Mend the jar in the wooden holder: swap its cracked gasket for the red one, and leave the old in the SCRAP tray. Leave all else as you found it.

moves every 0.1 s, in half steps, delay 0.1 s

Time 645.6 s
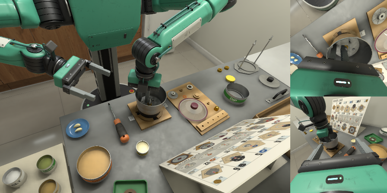C547 R469592342594526478477500403110e327554360 L502622353500600500598500481015e568541415

L500498503499386502500e486474501
L500498503499386502500
L500498503500386500500e482472500
L500498503500386500500
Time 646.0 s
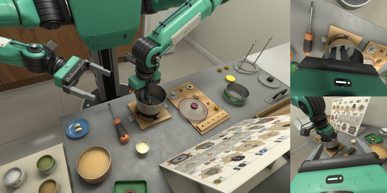C547 R469592342594526478477500403110e327554360 L502622353500600500580500560015e565535415

L502498501500386500500e476468501
L500500503499392502500
L497508503499432502500
L496518505500474500500
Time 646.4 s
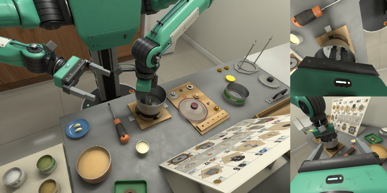C547 R469592342594526478477500403110e327555361 L502623353500600500503500600015e560528416

L497516503
hold
hold
L502498504500502500485
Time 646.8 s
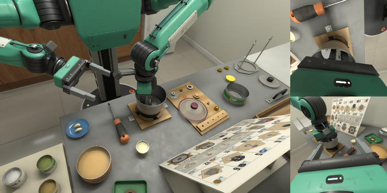C547 R469592342594526478477500403110e327554360 L501625353500600500498500600015e559528415

hold
L500498503
hold
L500498503500508500500
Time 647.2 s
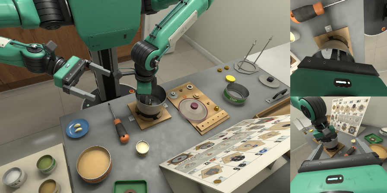C547 R469592342594526478477500403110e327554361 L501625354500600500499500600008e559529415

L500498503500546500500e508514496
L500498503500588500500
L500498503500608500500e521534497
L502498501500614500500
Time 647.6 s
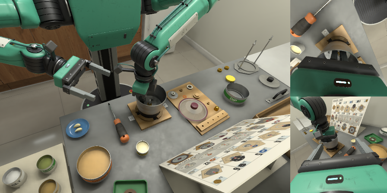C547 R469592342594526478477500403110e327554360 L501625354501600500541500591008e561531414

L500498503500614500500e518534497
L500498503500614500500
L500498503500614500500e515530497
L502500501500616500500e513526497
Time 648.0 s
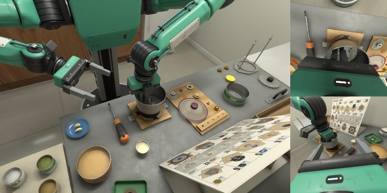C547 R469592342594526478477500403110e327554361 L501625354500600500595500531008e565538414

L502498501498616499500
L502498501498614499500e510526498
L502498501497614500500
L503498503498616499500e507522498
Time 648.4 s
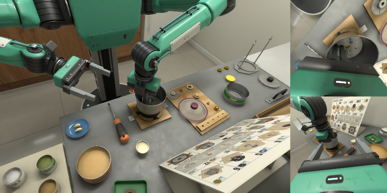C547 R469592342594526478477500403110e327555360 L501625354500600501592501460008e568544414

L504500501497616497500
L506500500497616497500e503516497
L504500501498616499500
L503500500496616499500e504516498
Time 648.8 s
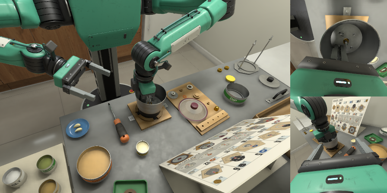C547 R469592342594526478477500403110e327554360 L501625354499600502521502402008e570549414

L502500501497614500500
L503498503497608500500e503512500
L503498503498568499500
L502498501500526500500
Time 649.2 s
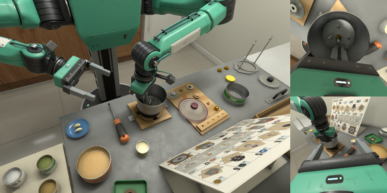C547 R469592342594526478477500403110e327555360 L501625354500600500446500416008e571552413

L502498501500504500500
hold
L503498503500498500510
L503498503500498500507
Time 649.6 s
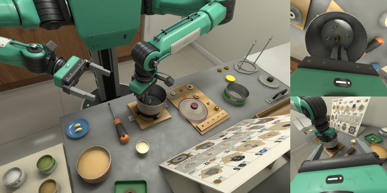C547 R469592342594526478477500403110e327555361 L501625354500600501441500419008e571552413

hold
hold
L500496503
L502486501
L504478501500492500500
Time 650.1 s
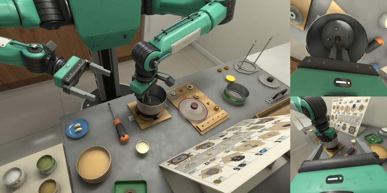C547 R469592342594526478477500403110e327555361 L502625354500600501442501419015e571552414

L503482503498454499500
L502492504498412499500e497488500
L500496503500390500500e494482500
L502498501500386500500
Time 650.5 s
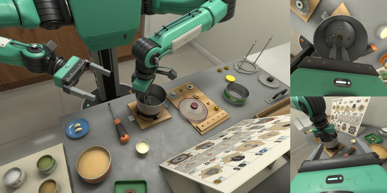C547 R469592342594526478477500403110e327555361 L502622354500600500471500404015e571550414

L500498503500386500500e493484499
L500498503499386502500e492478501
L500498503499386502500
L500500503500386500500e488480498
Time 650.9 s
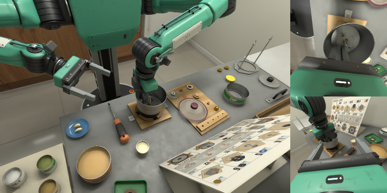C547 R469592342594526478477500403110e327554361 L502622353500600500552500414015e570545415

L500498503500386500500
L499498502500384500500e486476498
L500498503500386500500
L500496503500386500500e484472500
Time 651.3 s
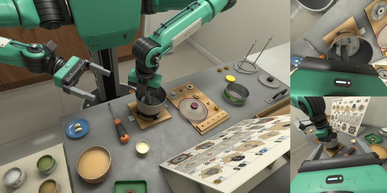C547 R469592342594526478477500403110e327555361 L502622353500600500598500481015e568540415

L500498503500386500500
L500498503499384502500e482472500
L502498501499384502500
L502496501500386500500e477468502
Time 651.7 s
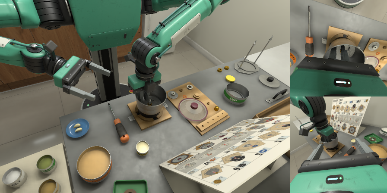C547 R469592342594526478477500403110e327555361 L502622353500600500580500560015e564534415

L500498503500386500500
L500500503500394500500e474470499
L497510503499432502500
L497518503500474500500
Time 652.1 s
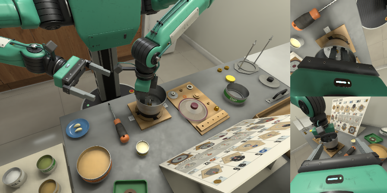C547 R469592342594526478477500403110e327555361 L502623353500600500510500599015e559527416

L499516504500496500500
L500506503
hold
hold
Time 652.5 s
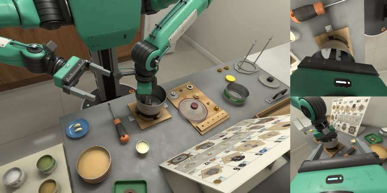C547 R469592342594526478477500403110e327554360 L501626354500600500499500600015e558527415

L500498503500500500485
hold
hold
hold
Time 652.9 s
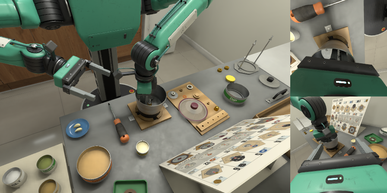C547 R469592342594526478477500403110e327554361 L501625354500600500499500600008e558527415

L502498501500508500500
L502498501500548500500
L500498503500588500500e519530495
L500498503500610500500
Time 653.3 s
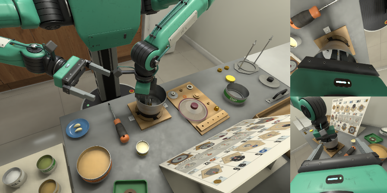C547 R469592342594526478477500403110e327555361 L501625354500600500521500598008e559529415

L500498503500614500500e521534497
L500498503500614500500
L500498503500614500500e515530497
L500498503500614500500
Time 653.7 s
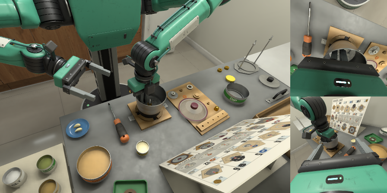C547 R469592342594526478477500403110e327554361 L501625354500600500587500550008e564535414

L502498501500614500500e511528496
L502498501498616499500
L500498503498616499500e510524498
L500498503497614500500
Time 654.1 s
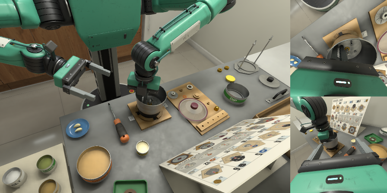C547 R469592342594526478477500403110e327555361 L501625354500600501598501479008e567542414

L503498503498614499500e510524498
L506500502498616499500
L506500500497616497500e505522497
L504500501497616497500e504518498
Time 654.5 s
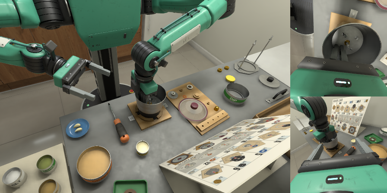C547 R468592342594526478477500403110e327554360 L501625354499600501551502414008e570547414

L503500500496616499500
L502500501497616500500e504518498
L503498503498606499500
L503498503498566499500
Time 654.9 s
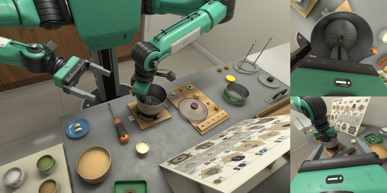C547 R469592342594526478477500403110e327554360 L501625354500600501460501409008e571551413

L502498501500526500500
hold
hold
L503498503500498500510
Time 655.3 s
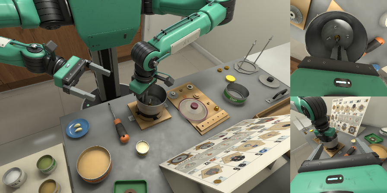C547 R469592342594526478477500403110e327554360 L501625354500600501442501419008e571553413

L503498503500498500507
hold
hold
L500496503
L502486501
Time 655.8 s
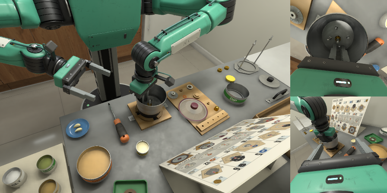C547 R469592342594526478477500403110e327555360 L502625354500600501442501418015e571553413

L504476501499492502500
L504482501500454500500e497482503
L503492503500412500500e492476501
L500498503498390499500e492476501
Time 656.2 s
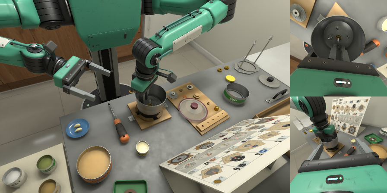C547 R469592342594526478477500403110e327555361 L502622353500600501454500411015e571550414

L500498503500386500500
L500498503500386500500e493484499
L500498503500384500500
L500498503500386500500e490478499
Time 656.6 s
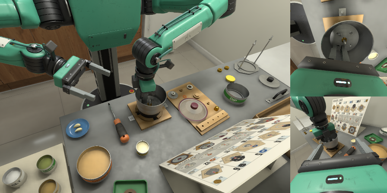C547 R469592342594526478477500403110e327555361 L502622353500600500533500406015e570546414

L500498503500386500500
L500498503500386500500e487476500
L500498503500386500500
L502498501500386500500e486474501
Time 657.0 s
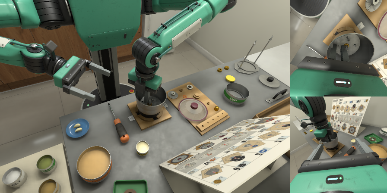C547 R469592342594526478477500403110e327555361 L502622354500600500592500461015e568541415

L500498503499386502500
L500498503500384500500e482470500
L500498503500386500500
L499496502500386500500e479470500
